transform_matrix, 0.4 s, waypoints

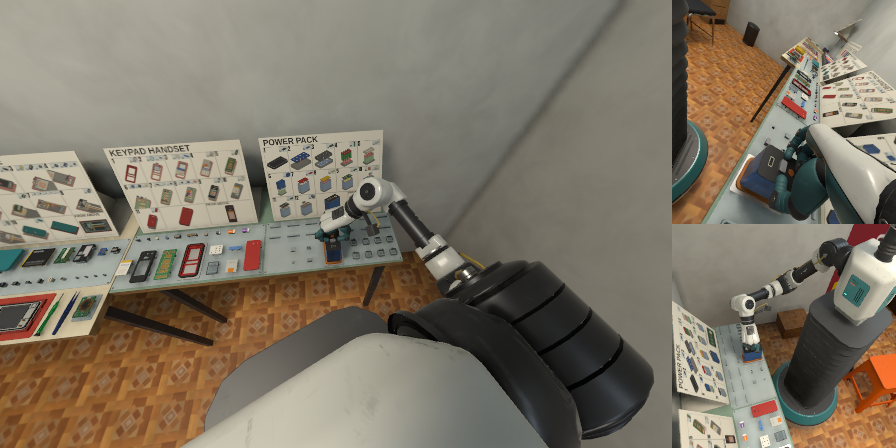R 385 -207 891, -2 5 -100, 41 91 4, 14, tips 18 26 105, 18 65 108, 7 45 64, -10 42 58, -22 41 52. Base. Head -29 54. Camera 59 -39 1506, 50 -28 -82, -48 -88 0
matrix: -0.913 0.408 -0.020 0.385 0.406 0.912 0.050 -0.207 0.038 0.037 -0.999 0.891; gripper: 0.014; thumb: 0.018 0.026 0.105; index: 0.018 0.065 0.108; middle: 0.007 0.045 0.064; ring: -0.010 0.042 0.058; little: -0.022 0.041 0.052
base: 0.000 0.000 0.000
head: -0.500 0.950

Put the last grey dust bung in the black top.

matrix: -0.913 0.408 -0.014 0.391 0.407 0.913 0.034 -0.181 0.026 0.025 -0.999 0.907; gripper: 0.013; thumb: 0.018 0.027 0.106; index: 0.017 0.066 0.108; middle: 0.007 0.043 0.072; ring: -0.010 0.041 0.064; little: -0.022 0.041 0.056
head: -0.498 0.951
